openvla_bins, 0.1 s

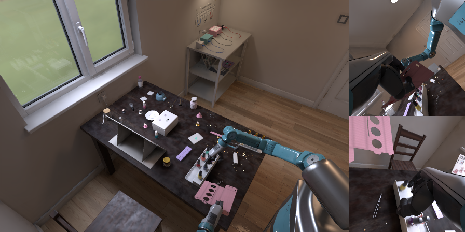R 254 296 1315, 11 85 51, -97 21 -14, 22, tips 16 21 107, 17 72 107, 6 44 74. L 213 434 1003, 34 6 94, -34 94 6, 0, tips 19 -35 106, 20 -48 108, 7 -46 63. Base. Camera 2058, 0 -71 -71

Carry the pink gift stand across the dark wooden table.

130 129 128 126 122 130 59 128 128 128 128 128 128 128 128 128 128 129 130 128 128 128 0 128 128 128 128 128 128 128 128 128 128 128 128
